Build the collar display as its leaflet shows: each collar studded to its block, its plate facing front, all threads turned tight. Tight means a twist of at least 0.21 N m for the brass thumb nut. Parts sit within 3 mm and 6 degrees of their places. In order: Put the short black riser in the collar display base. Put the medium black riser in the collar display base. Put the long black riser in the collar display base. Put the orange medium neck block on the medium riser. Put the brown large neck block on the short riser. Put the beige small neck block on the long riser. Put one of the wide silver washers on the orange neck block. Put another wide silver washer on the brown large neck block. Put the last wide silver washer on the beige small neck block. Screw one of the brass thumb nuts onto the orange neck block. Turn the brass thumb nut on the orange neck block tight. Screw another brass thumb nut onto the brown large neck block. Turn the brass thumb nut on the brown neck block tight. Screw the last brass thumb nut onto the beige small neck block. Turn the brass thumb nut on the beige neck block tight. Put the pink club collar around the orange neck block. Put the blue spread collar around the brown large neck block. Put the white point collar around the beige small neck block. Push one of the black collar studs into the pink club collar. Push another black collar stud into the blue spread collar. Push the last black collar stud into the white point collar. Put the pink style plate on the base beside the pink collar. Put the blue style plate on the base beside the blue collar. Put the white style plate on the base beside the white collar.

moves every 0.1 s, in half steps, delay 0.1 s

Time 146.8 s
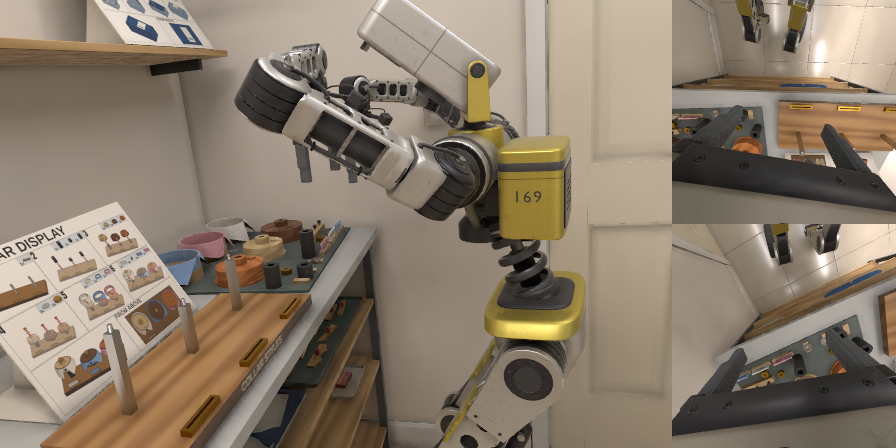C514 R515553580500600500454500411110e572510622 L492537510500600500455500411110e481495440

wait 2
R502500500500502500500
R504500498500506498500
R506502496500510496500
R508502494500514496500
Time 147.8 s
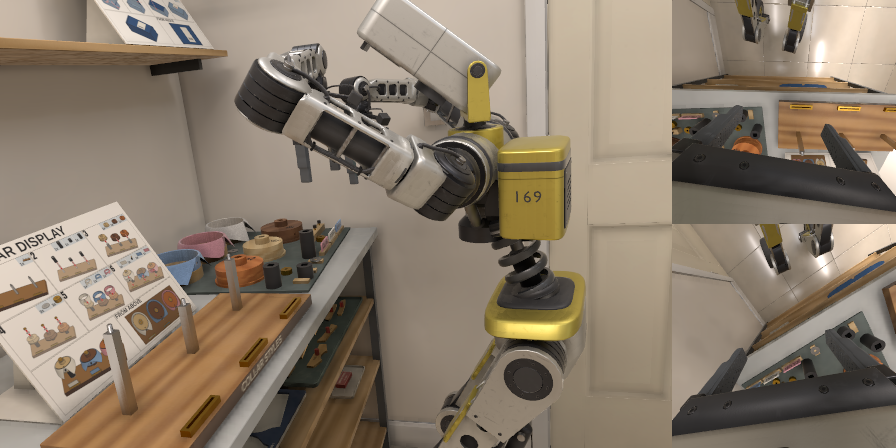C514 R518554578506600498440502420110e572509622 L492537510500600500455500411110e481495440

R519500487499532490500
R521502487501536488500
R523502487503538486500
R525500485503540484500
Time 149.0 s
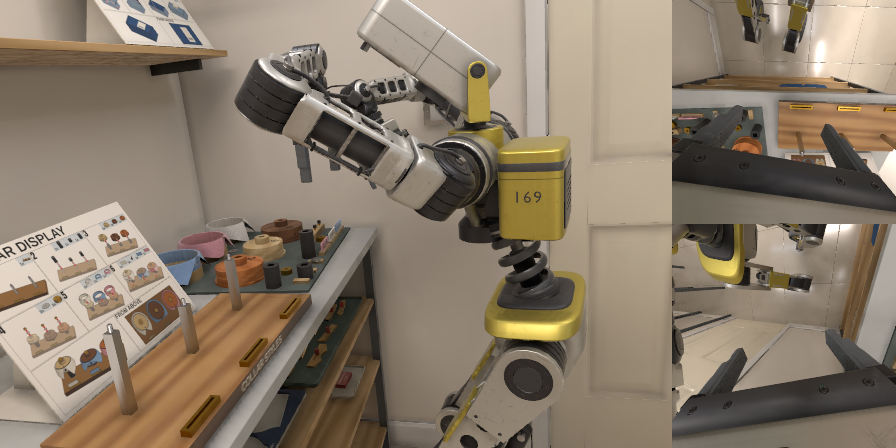C514 R536553567538592492408539510110e570504619 L492537510500600500455500411110e481495440

R537490482524556473500e496490492
R537488484528556472500e496490492
R537486484532556472500e498488494
R537484484534556472500e498488492
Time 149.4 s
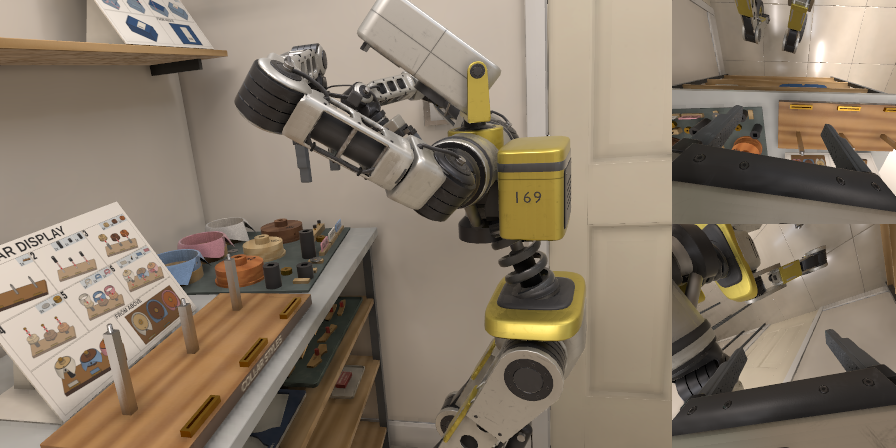C514 R544550563553584490432549554110e569501617 L492537510500600500455500411110e481495440

R535482486538556472500e498488492
R535482486540554472500e498488492
R535482484542552471500e498488492
R533480486544550471500e498490492
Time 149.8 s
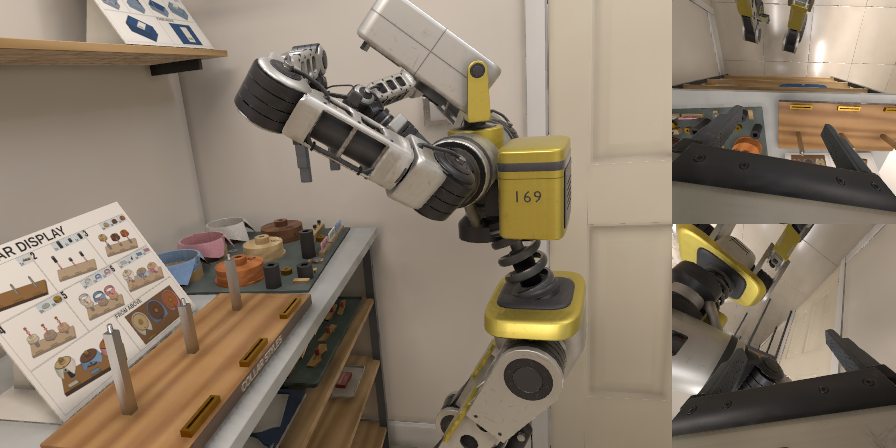C514 R552546560566574489472538588110e568499615 L492537510500600500455500411110e481495440

R531478486546548471500e498490492
R531478486548546469500e495490490
R529476488550542469500e495490490
R527476488550540471500e498490492
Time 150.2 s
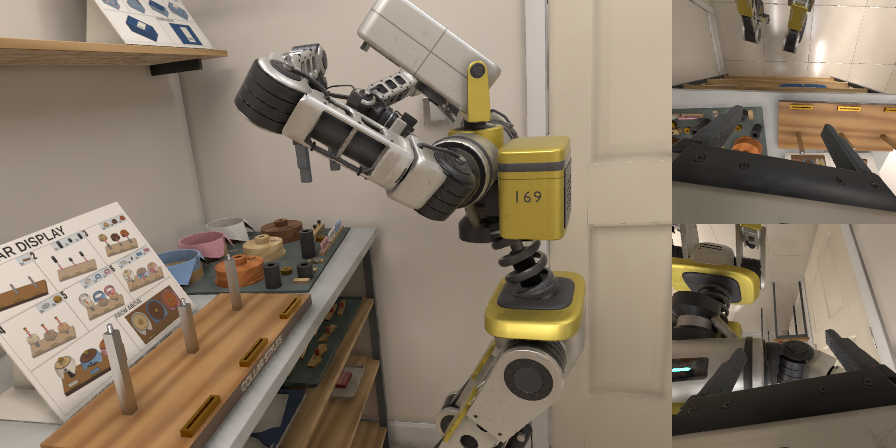C514 R559542557578562487512505599110e568496614 L492537510500600500455500411110e481495440

R525476489551538473500e498490492
R523476489551534473500e498490492
R521478489551532473500e497490490
R520478491549530473500e500490492
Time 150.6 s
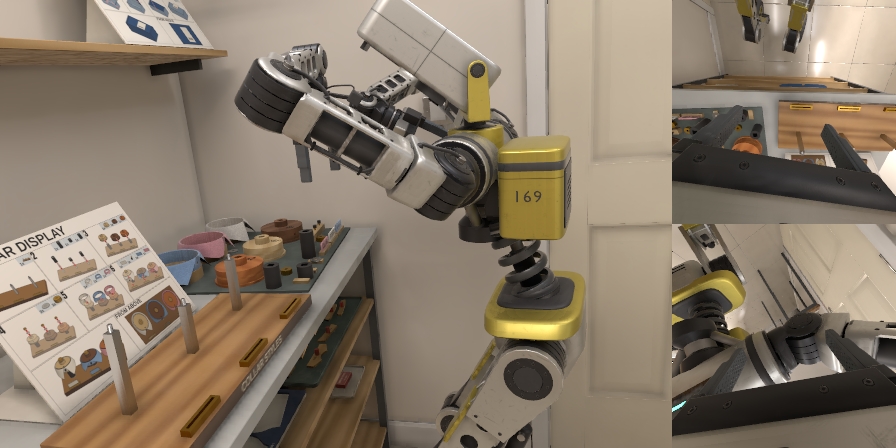C514 R565536554586549486535463586110e567494612 L492537510500600500455500411110e481495440

R520478491547526473500e500492494
R518478491547522475500e500494494
R516478491545520477500e500494494
R514480493543520477500e502492494
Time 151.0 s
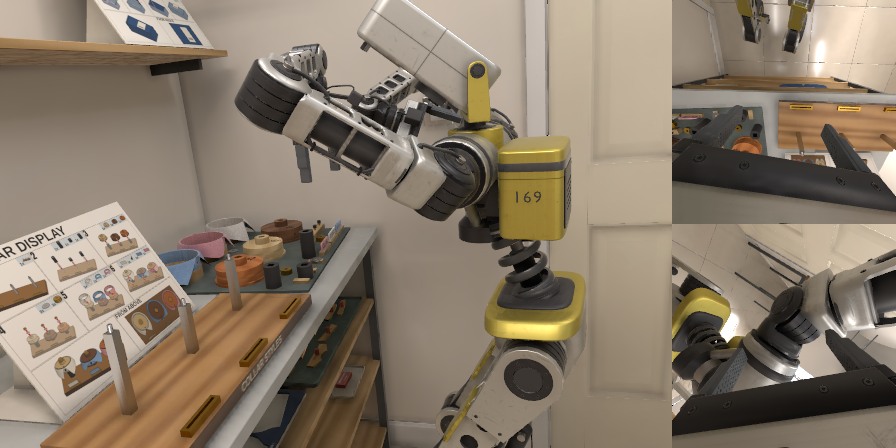C514 R569531552592537485539429559110e567492610 L492537510500600500455500411110e481495440

R514482493541516478500e500492496
R512482493537514480500e500496496
R508484494535512482500e500496496
R508486496531510484500e502496496
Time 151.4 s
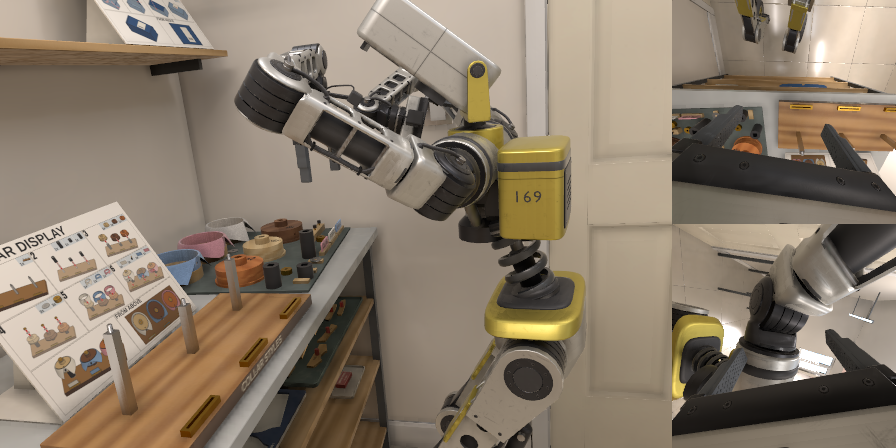C514 R572527550595527483531410531110e567490609 L492537510500600500455500411110e481495440

R508486496527508486500e502496498
R506488496523508489500e502496498
R506490496521506489500e500496498
R504494498518504491500e500498498
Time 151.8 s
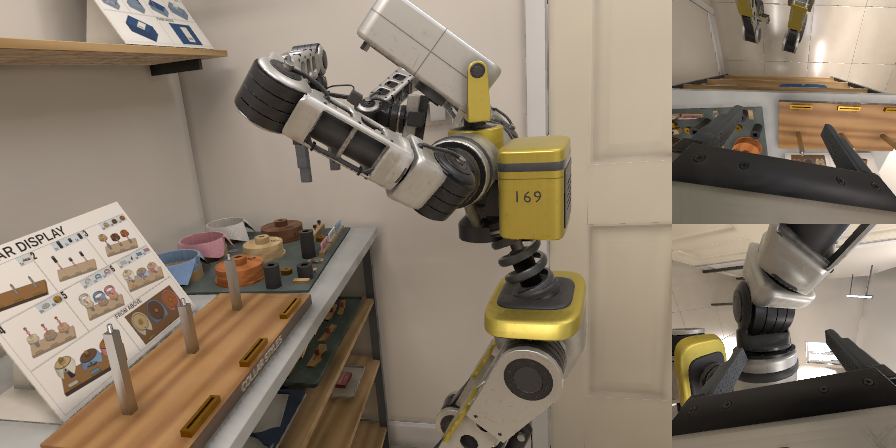C514 R573525549596521481523403510110e568490608 L492537510500600500455500411110e481495440

R502494498514504493500
R502496498510502493500
R502498500
R500498500502500498500
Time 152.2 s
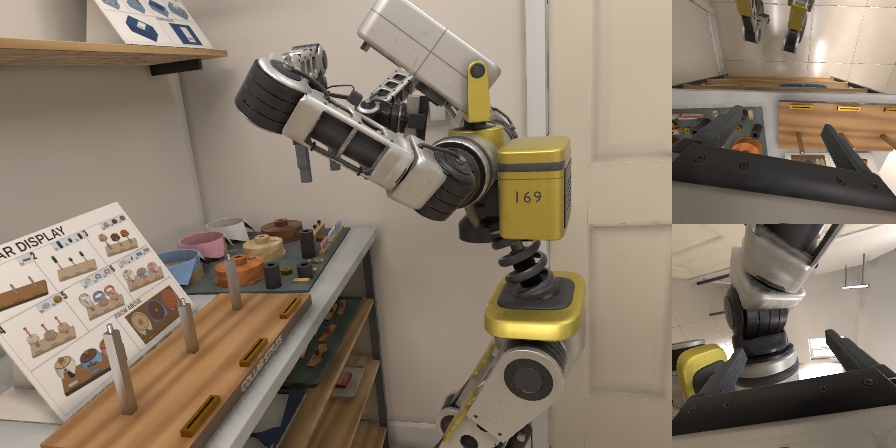C514 R574524549597517481517401500110e568489607 L492537510500600500455500411110e481495440

hold
R500500500
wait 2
R498502500502502502500
R492510498509504510500
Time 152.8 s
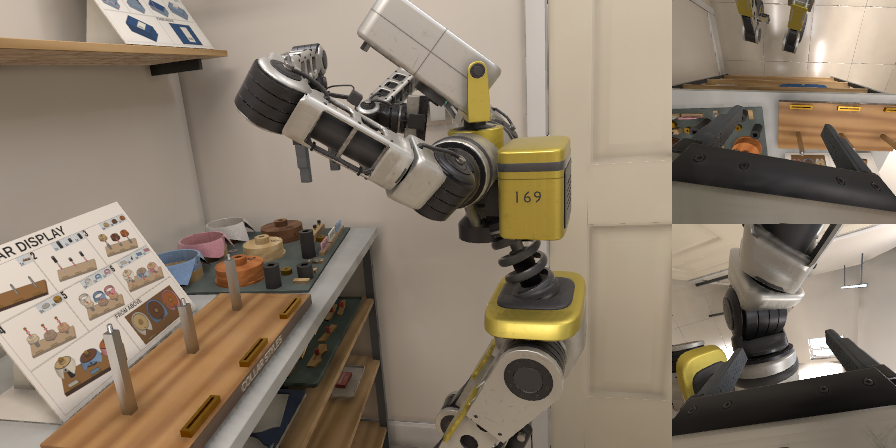C514 R574523549597517481517401499110e568489607 L492537510500600500455500411110e481495440

R482520499517506519500e511472477
R470528502528508526500e520452457
R460532508536512534500e527444446
R455530519540512538500e535446442
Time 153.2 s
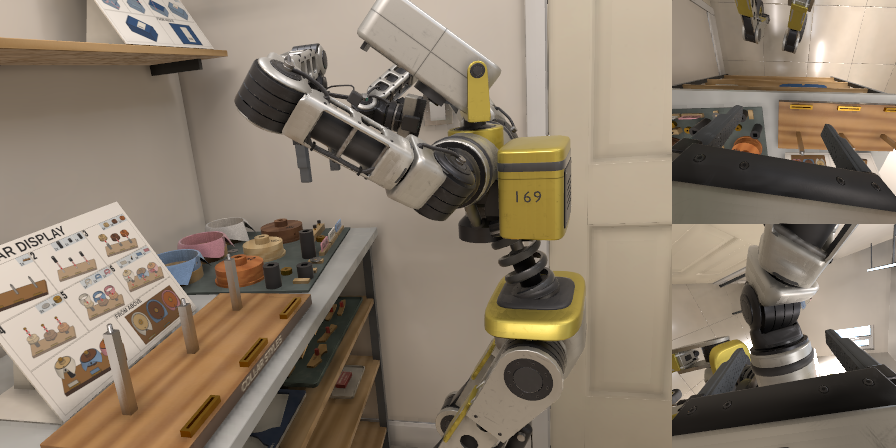C514 R569528549592535480531407482110e570483602 L492537510500600500455500411110e481495440

R455524527540512538500e537450440
R460514528534510532500e535460448
R471506524525506525500e526472460
R485502513515504513500e515486479
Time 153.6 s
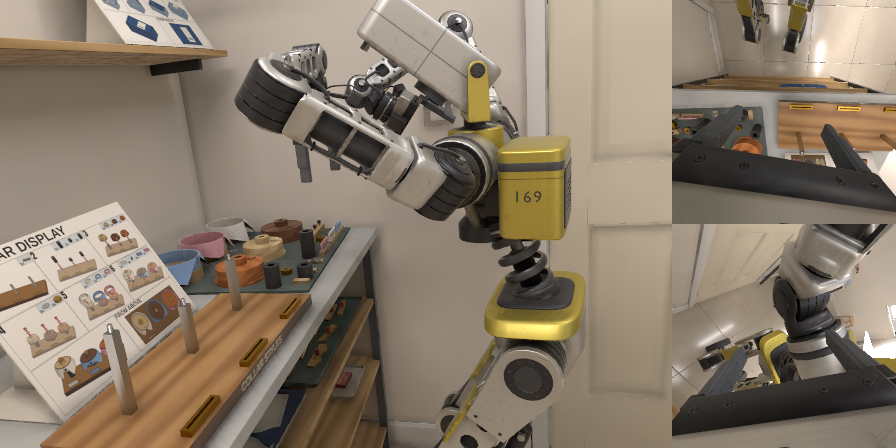C514 R559532555578561486550426455110e577472590 L492537510500600500455500411110e481495440

R494500504e506496492
hold
hold
hold
B500500499
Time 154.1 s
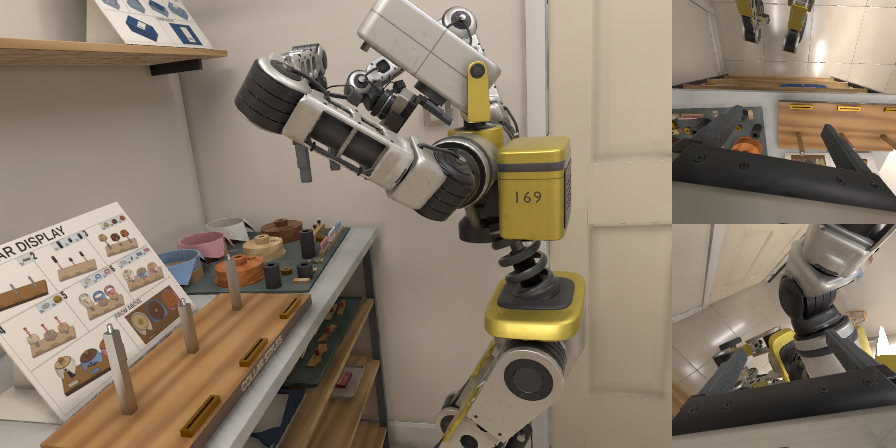C514 R558533556575565488552430451110e579471587 L492537510500600500455500411110e481495440

B500500495
B500500488
B500500479
B500500472
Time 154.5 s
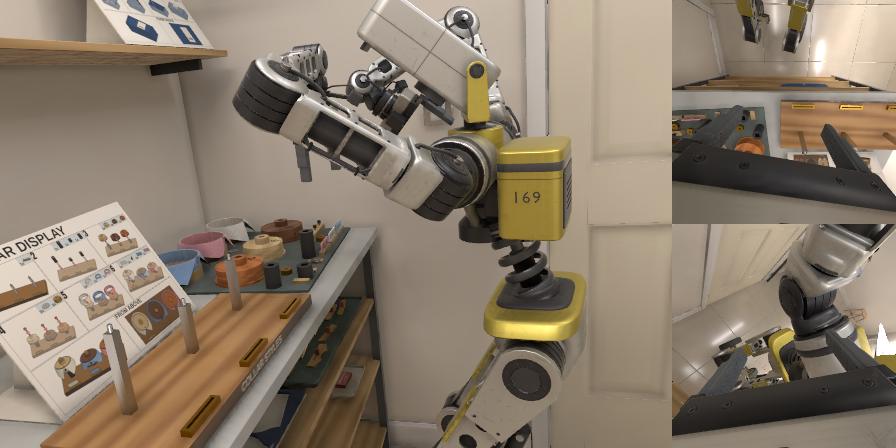C514 R560533556575564486551430450110e581471587 L492537512500600500453500412110e480495441

R502500502 B500500465
L500500502 B500500459
B500500453
B500500447
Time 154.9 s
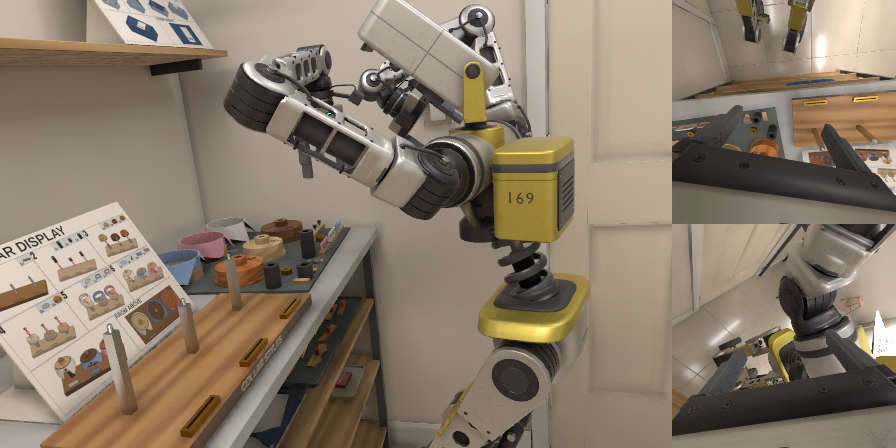C514 R566533558573564478545430445110e590471586 L494537522500600500443500418110e475495452

B500500441
B500500436
B500500431
B500500427
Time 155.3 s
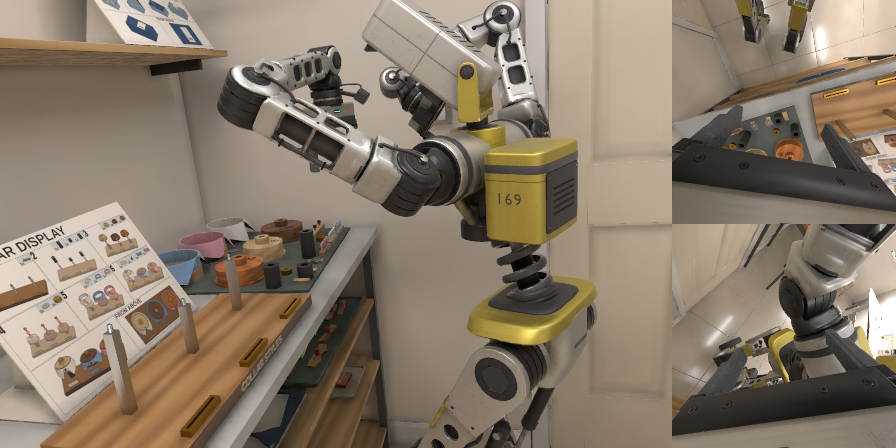C514 R577533559568564464534430437110e605471583 L500537537500600500429500430110e468495471

B500500424
B500500422
B500500420
B500500418
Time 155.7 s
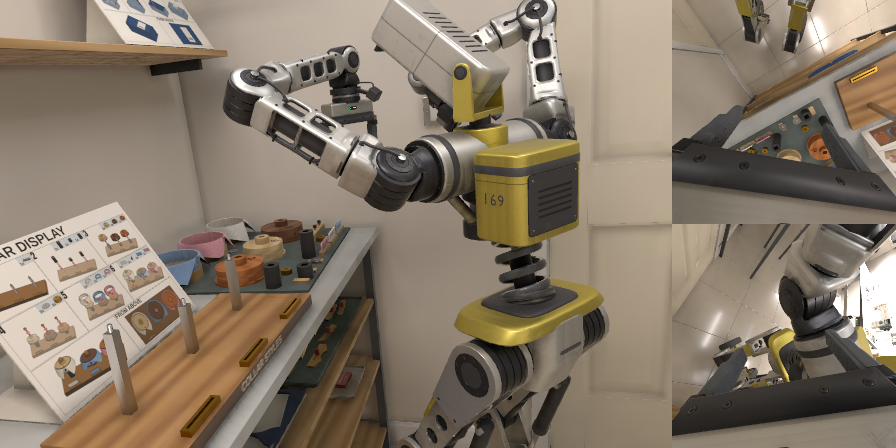C514 R591533558557564449518430431110e623471574 L510537554500600500414500449110e464495497

B500500417
B500500418
B500500419
B500500420
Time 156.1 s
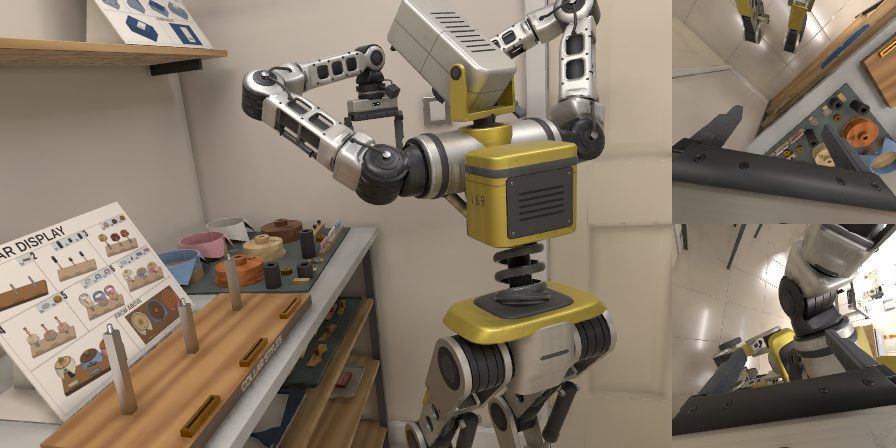C514 R605533552543564437500430429110e640471560 L526537569500600500404500472110e467495526

B500500421
B500500424
B500500428
B500500432
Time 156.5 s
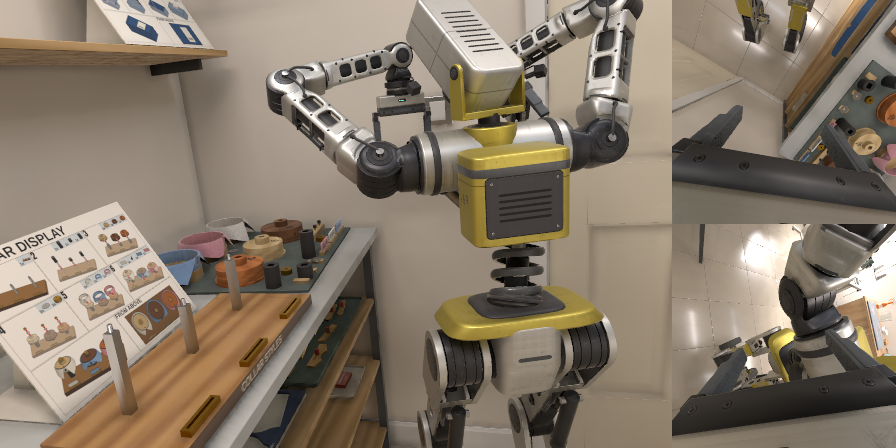C514 R616533544526564428483430431110e653471543 L544537579500600500400500496110e476495551

B500500436
B500500441
B500500447
B500500453
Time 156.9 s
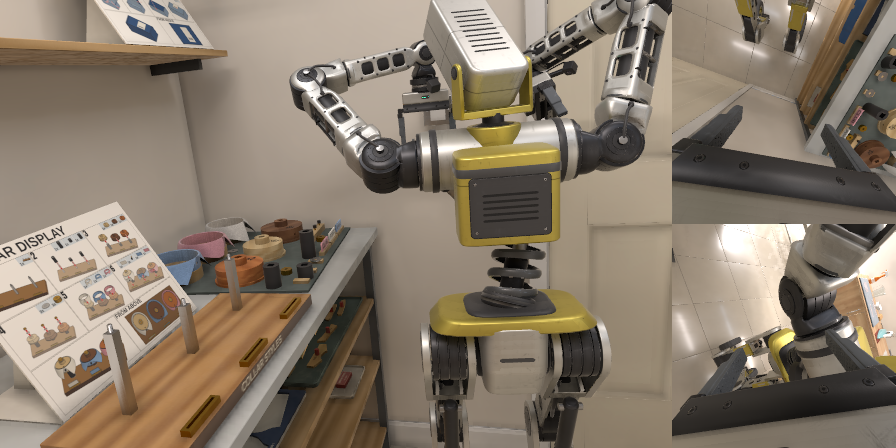C514 R624533536512564425470430435110e660471527 L560537584500600500401500515110e488495570

B500500459
B500500465
B500500472
B500500480
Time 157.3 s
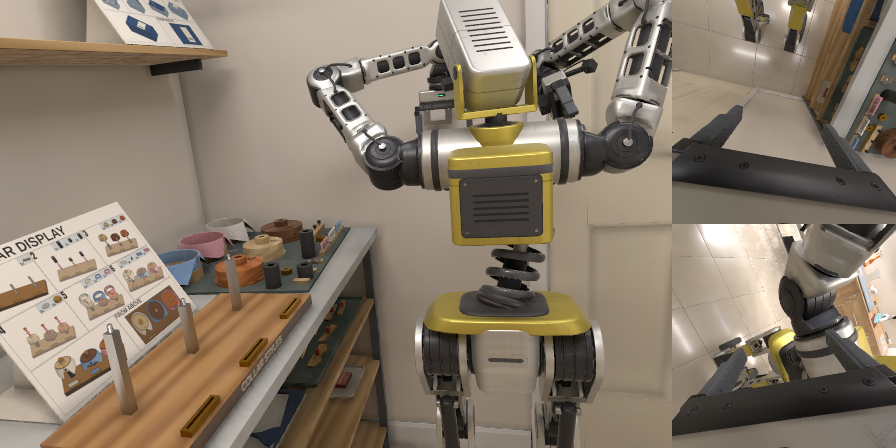C514 R628533530503564424463430439110e662471516 L570537586500600500404500527110e498495581

L498500500 B500500488
R498500502
B501500503
B503500512
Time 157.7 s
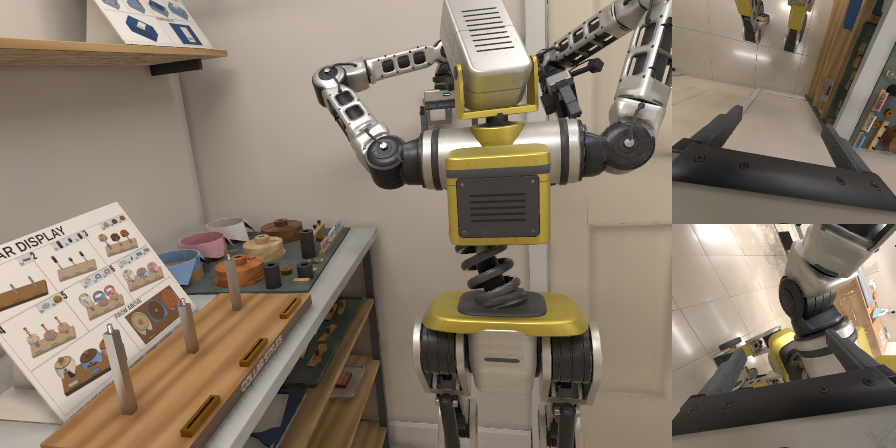C514 R629533529501564424461430440110e663471513 L572537586500600500404500529110e501495585

R500500500 B506500521
B508500530
L498500500 B510500538
B513501546
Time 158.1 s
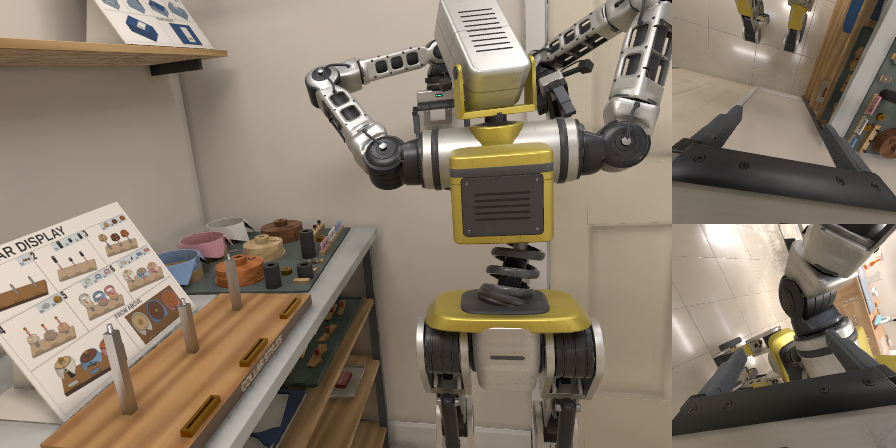C514 R627533535507564424465430438110e663471520 L567537588500600500403500522110e497495582

R500500500500498500500 B515501554
R498500502 B516501560
B517501566
B519501571
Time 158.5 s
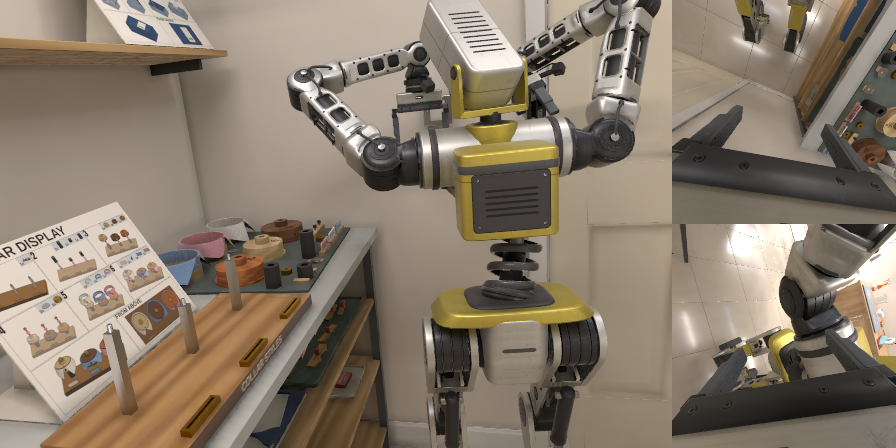C514 R622533550520564426477430432110e659471540 L553537591500600500400500505110e486495574

B520501575
B521502577
R500500500 B521502579
B521502580
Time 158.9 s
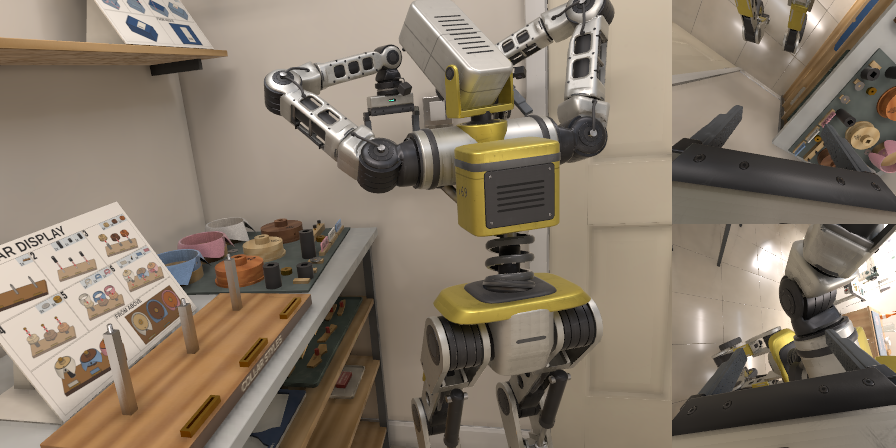C514 R611533567537564433493430429110e650471566 L534537592500600500402500482110e473495560

B521501580
B521501579
B521501576
B520501573
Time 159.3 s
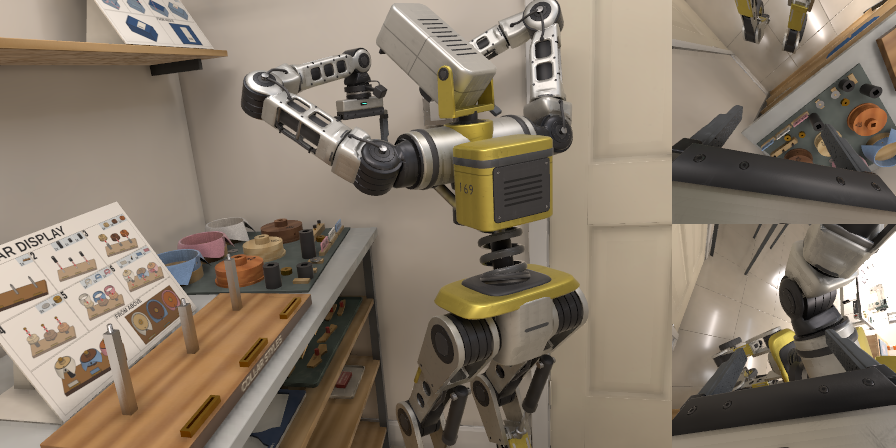C514 R595533583552564444511430430110e633471591 L515537588500600500409500459110e464495542

B518501569
B517501563
L500500498 B515501557
B514501551
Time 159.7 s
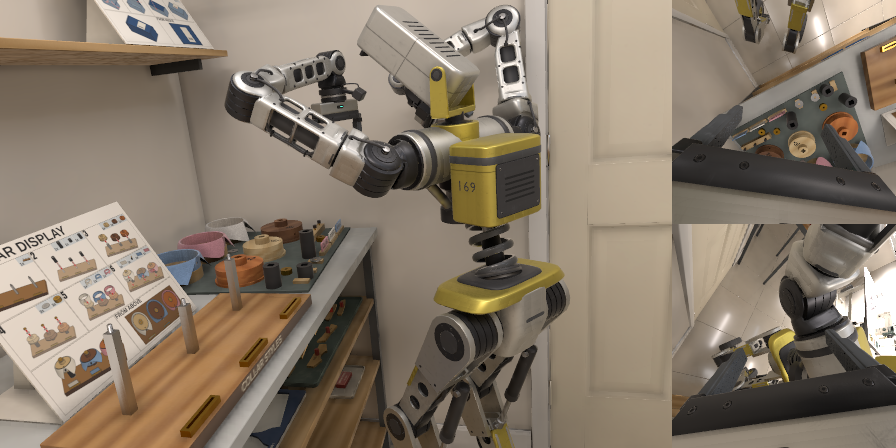C514 R580532593562564456525430433110e615471609 L500537581500600500419500441110e459495525

L500500500 B512501543
B509500535
B507500526
B505500517
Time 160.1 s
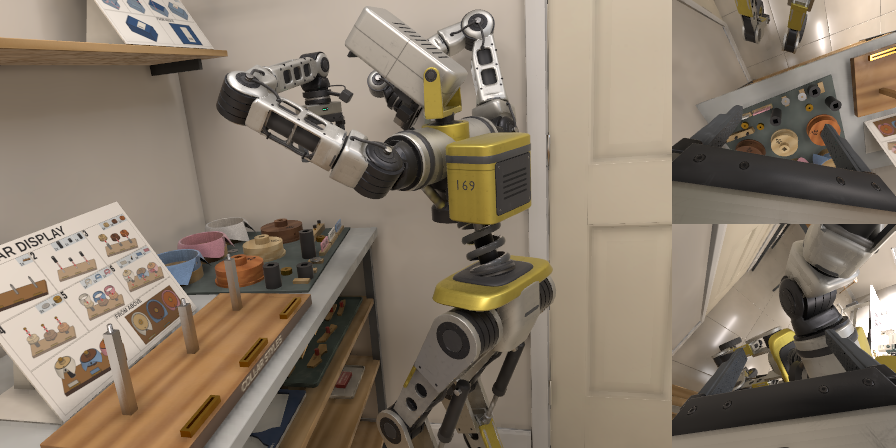C514 R569533597567564464533430437110e600471619 L491537576500600500427500431110e458495514

R502500500 L502500502 B502500508
hold
hold
hold
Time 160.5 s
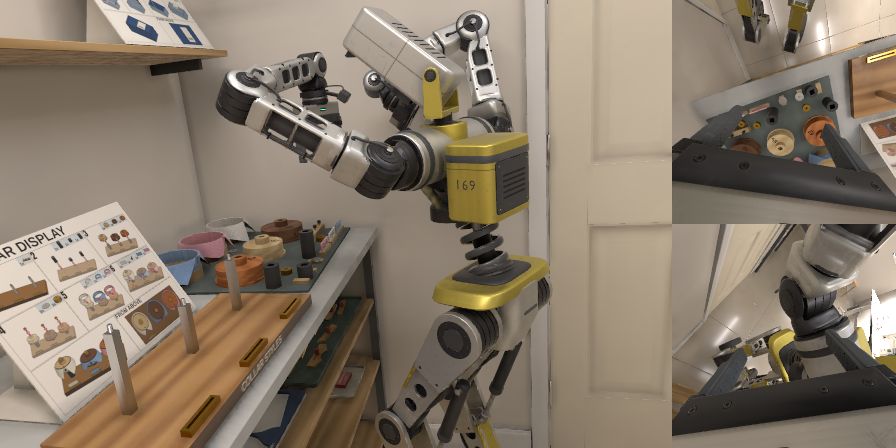C514 R568532598568564465535430438110e597471620 L491537575500600500429500430110e458495512

hold
L494516494
L487536487
L479558479
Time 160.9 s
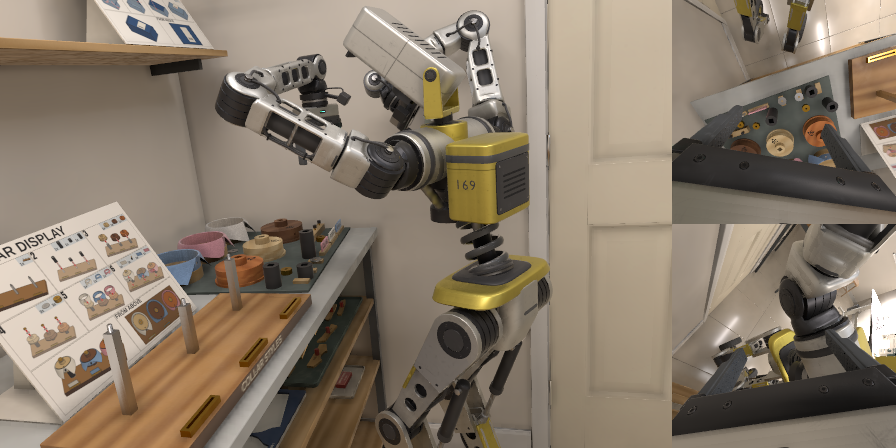C514 R568533598568564465535430438110e597471620 L490540574500600500429500430110e457496511

L472574472500500500460
L470584470500500500460
L470586468500500500460e482544459
L470584470500500500470e486542459
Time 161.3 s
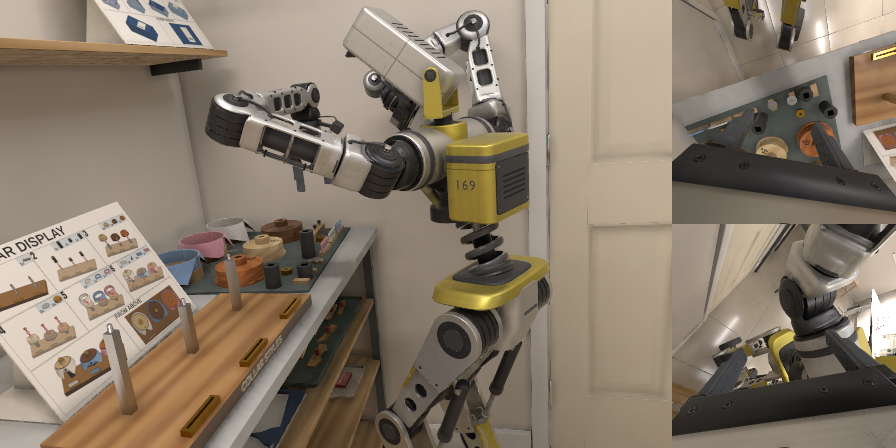C514 R568532598568564465535430438110e597471620 L484556568500600500429500430070e452505505

L470584470
L468586468
L468584468
L472580472
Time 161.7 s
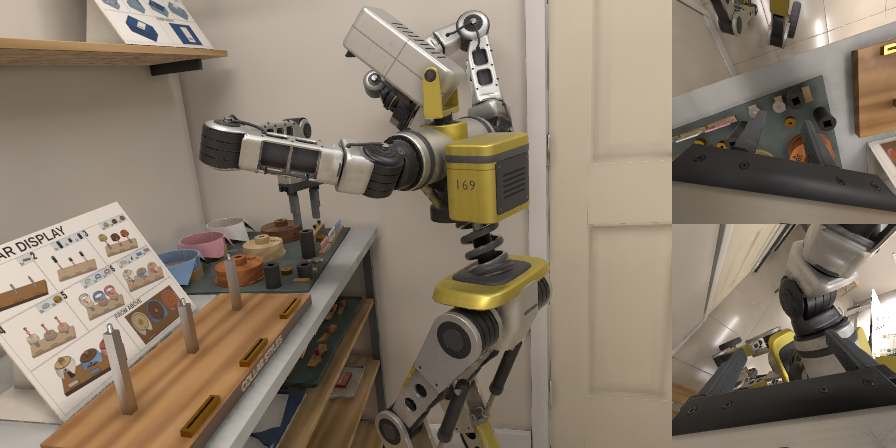C514 R568533598568564465535430438110e597471620 L477576561501600500429500430050e449515496

L479574477
L487560487
L496542496e498510500
L500522500
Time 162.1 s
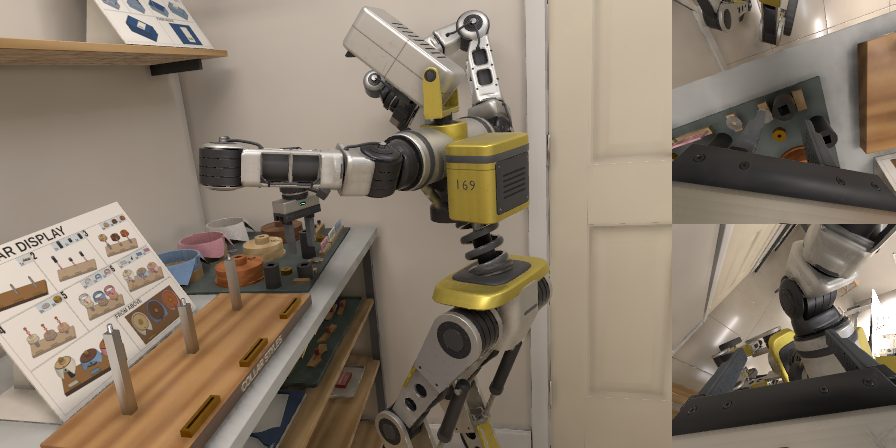C514 R568532598568564465535430438110e597471620 L473590557500600500429500430050e448524490

hold
hold
hold
R500498500 L500500500
R500492500e500494500 Le500494502
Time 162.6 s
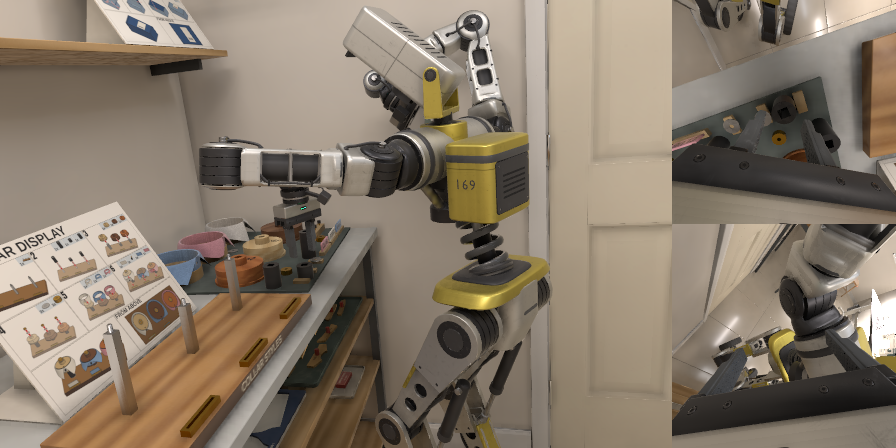C514 R568532598568564465535430438110e597471620 L473592557500600500429500430050e448524491

R500484500e500484500 Le498488502
R500476500e500476500 Le496484504
R500472500e500470500 L500502500e496482506
R500468500e500466500 Le496478508
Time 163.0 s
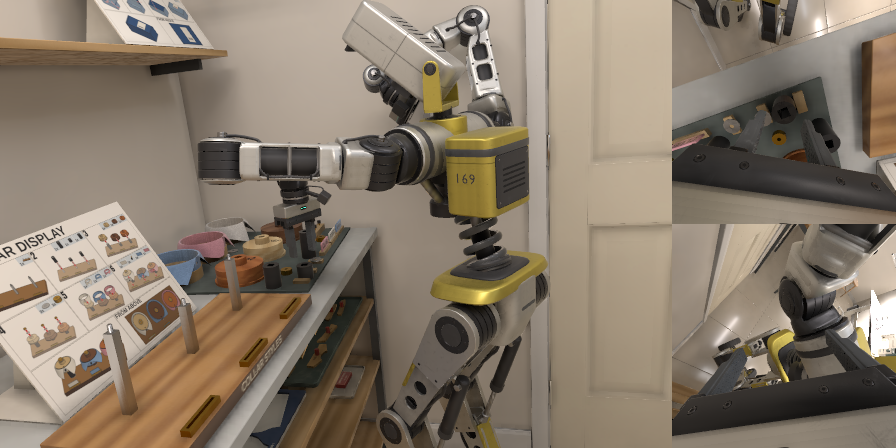C514 R568528598568564465535430438110e597467620 L473592557500600500429500430050e448522491

R500464500e500462500 Le496476508
R500462500e498460500 Le496474508
R500464500e498462500 Le496476508
R500468500e500466500 Le496478508
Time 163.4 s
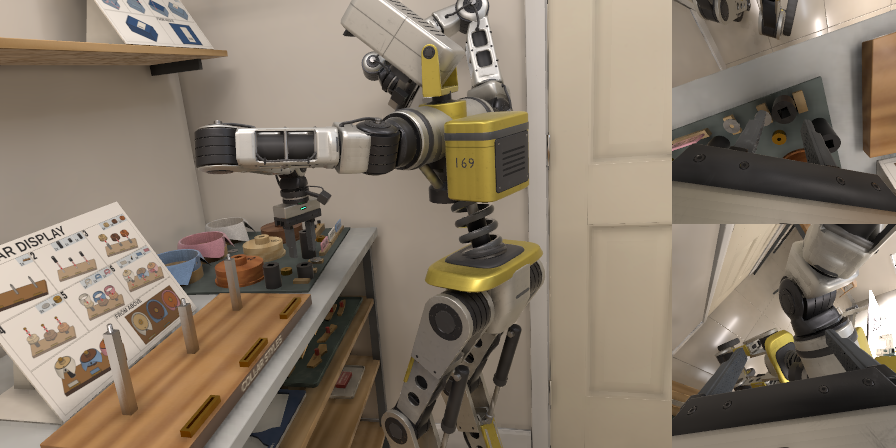C514 R568520598568565465535430438110e597459620 L473592557500600500429500430050e447517493

R500472500e500472500 Le498482506
R500476500e500478500 L500498500e498486504
R500484500e500484500 Le498490502
R500492500e500492500
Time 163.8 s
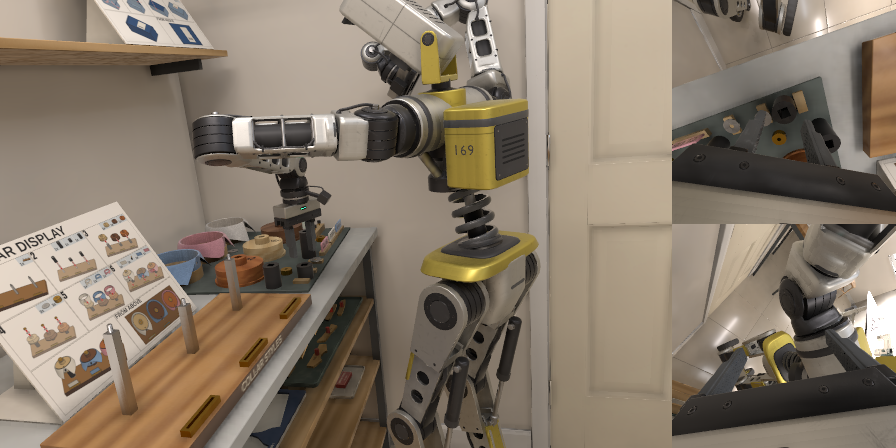C514 R568514598568564465535430438110e597453620 L473592557500600500429500430050e447513495

hold
hold
hold
Le500512492
Le502530492
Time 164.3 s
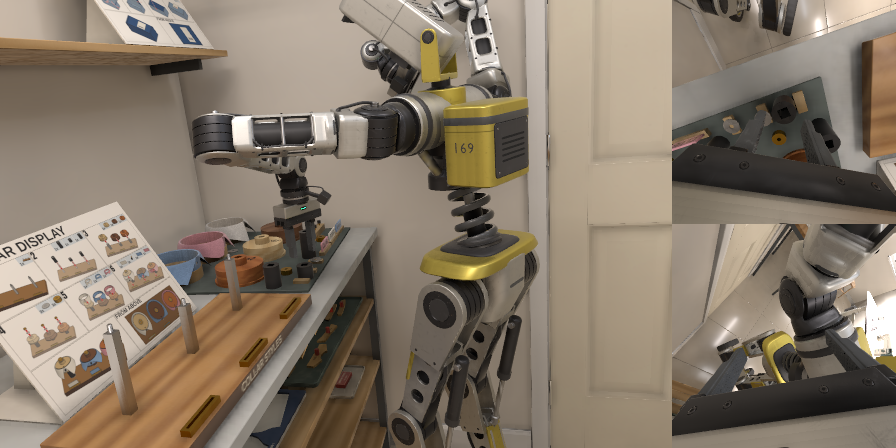C514 R568514598568564465534430438110e597452620 L473592557500600500429500430050e447512495

Le501536490
Re500500500 Le501534488
Le503532488
Le503532490
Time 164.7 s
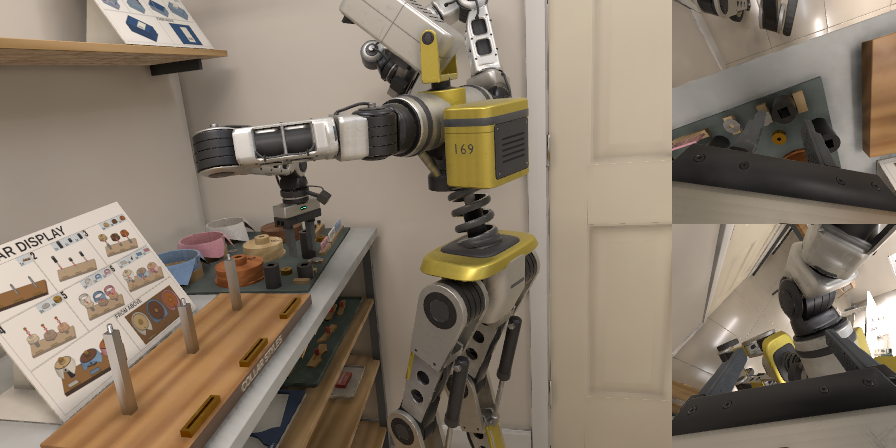C514 R568514598568564465535430438110e598452620 L473592557500600500429500430050e447519492

Le503532490
Le506536492
hold
hold
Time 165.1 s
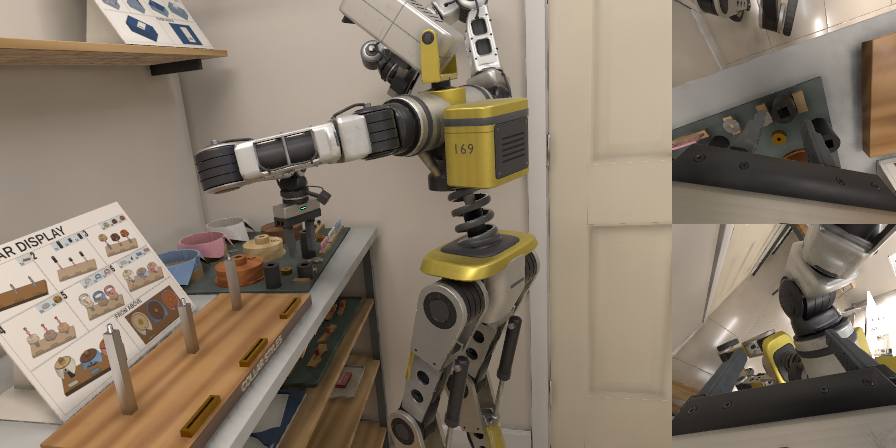C514 R568514598568564465534430438110e597452620 L473592557500600500429500430050e448527490

hold
hold
L500520502
L500540502
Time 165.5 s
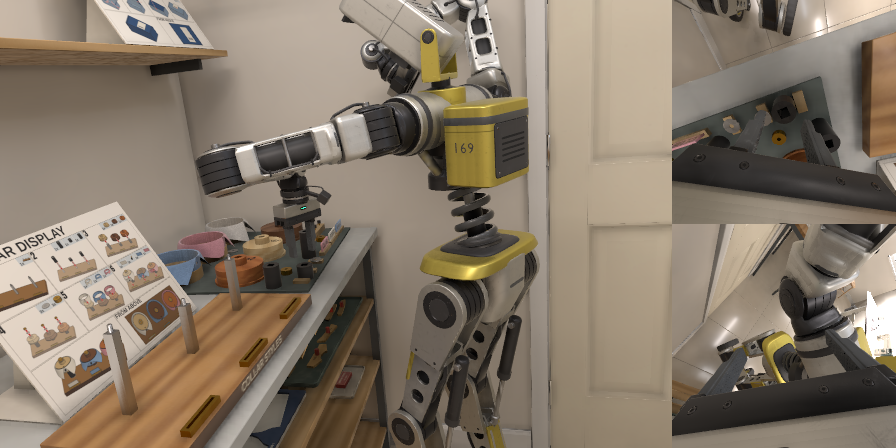C514 R568514598568564465535430438110e597452620 L473592557500600500429500430050e448527490

L500546500
L500540500
L500524500
hold
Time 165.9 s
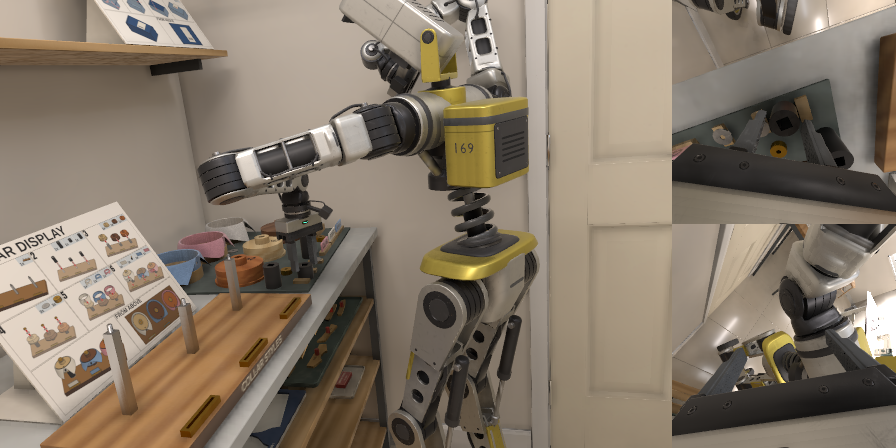C514 R568514598568564465535430438110e597452620 L473602558500600500429500430050e448531491

hold
L500498500500500500460
L500500500500500500460
L500500500500500500461
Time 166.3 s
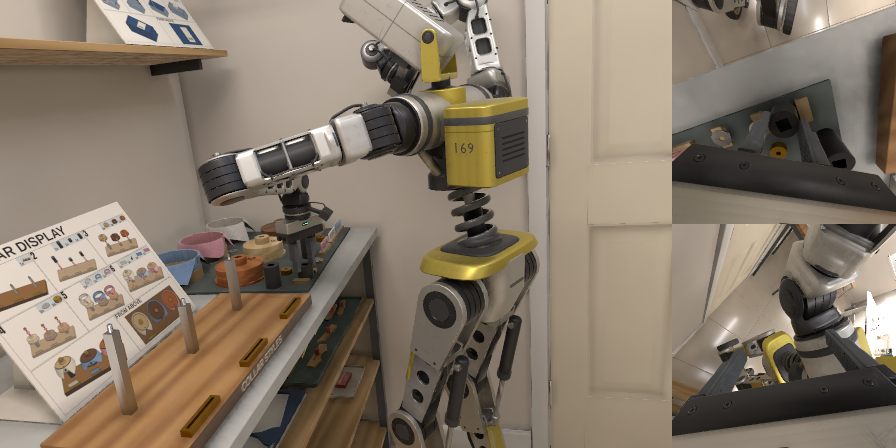C514 R568514598568564465535430438110e597452620 L473602557500600500429500430039e448531492

hold
L500496500
L500478500
L498454498
L483432487
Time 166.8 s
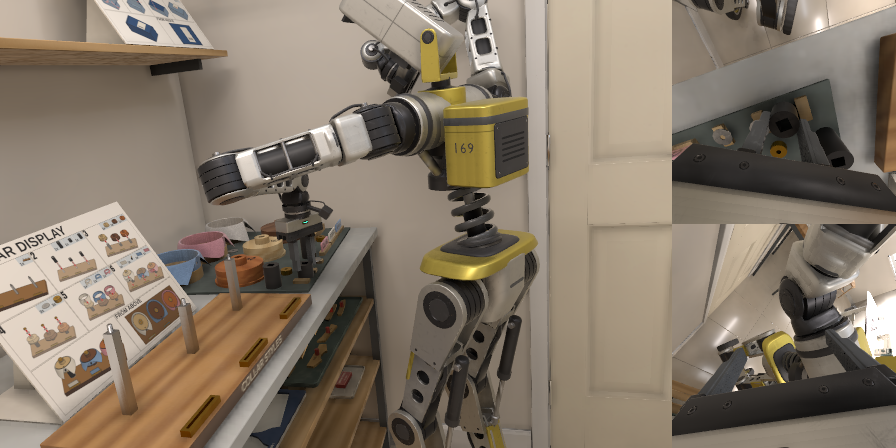C514 R568514598568564465534430438110e597452620 L473600557500600500429500430039e448530491

L466420474500502500500
L448426459500504500500
L433438448500504500500
L430446438
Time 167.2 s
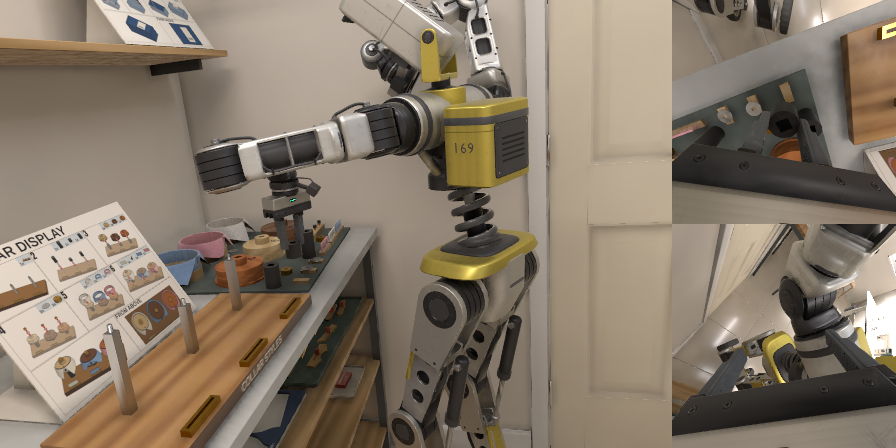C514 R568514598568564465534430438110e597452620 L466584552500600500428500431039e450524482

L436446432500504500500
L448446425
L457448416498504500500
L465450412
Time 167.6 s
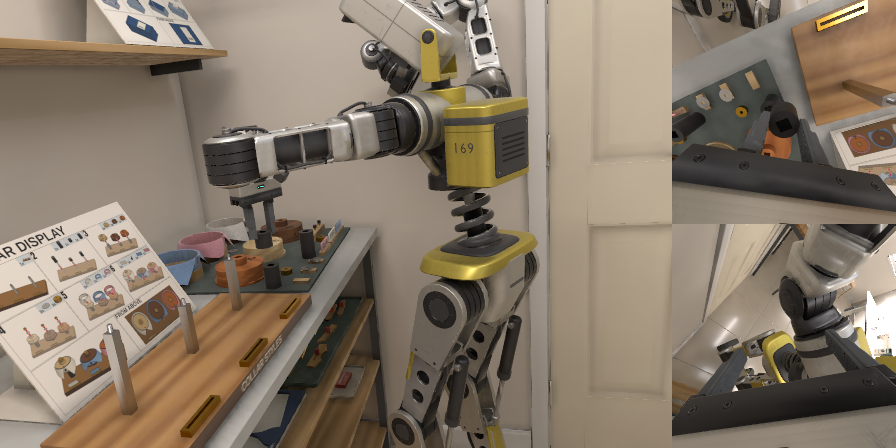C514 R568514598568564465534430438110e597452620 L452572537500600501426501433039e459519465

L469454408498504500500
L470462406
L470472402500504500500e561504448
L468486400500504500500e561510454
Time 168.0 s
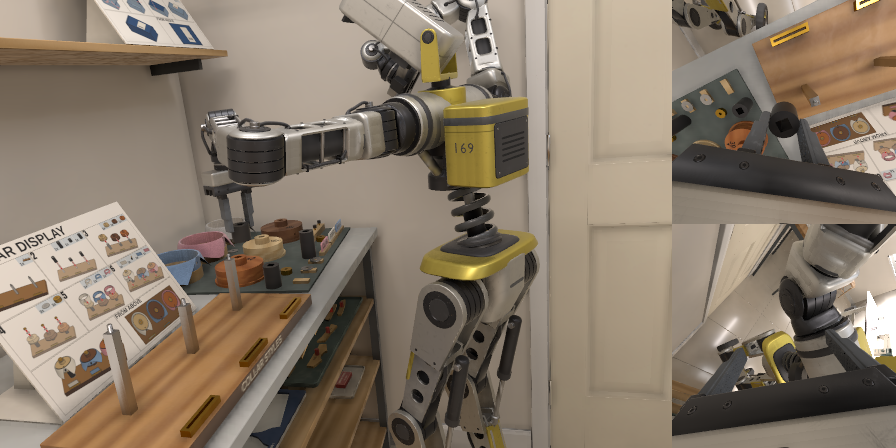C514 R568514598568564465534430438110e597452620 L444562517500600501424501435039e472517451

L468496398498504502500
L468502396498504502500
L468506396498504500500
L468508398498504500500e537502482
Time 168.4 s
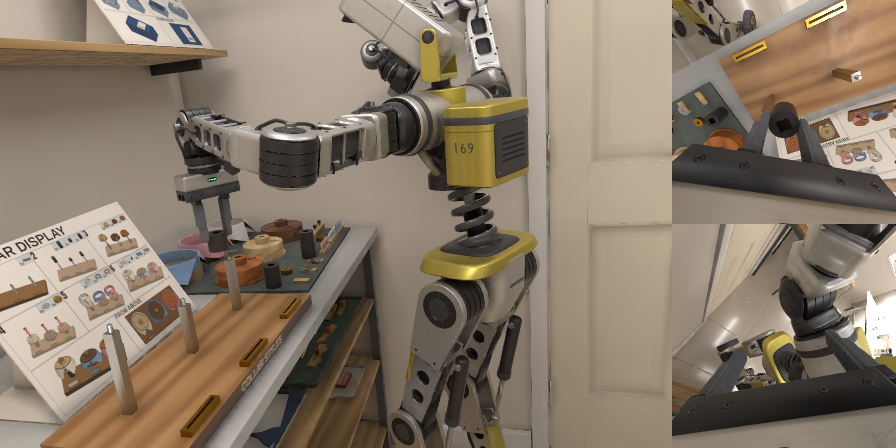C514 R568514598568564465534430438110e597452620 L437560495500600501422500437039e486518442

L468508398498504500500e531504486
L470510402500504500500e525502489
L473514409500504502500e518502493
L481526443
